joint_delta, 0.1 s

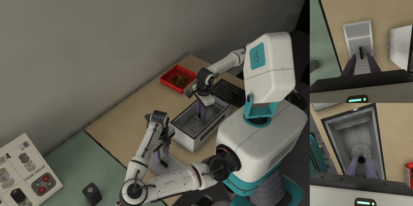R joints 105 16 -85 107 -74 94 -162, 351 -7 88, 0 0 -100, 96 -27 0, 27. L joints 119 74 -101 134 108 -97 67, 306 285 71, 0 -1 -100, 12 -99 1, 42. Torso joints 215. Base. Camera -262 704 1147, 57 -40 -72, -62 -78 -5

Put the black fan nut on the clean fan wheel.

R497499498501497497503474 B500500500
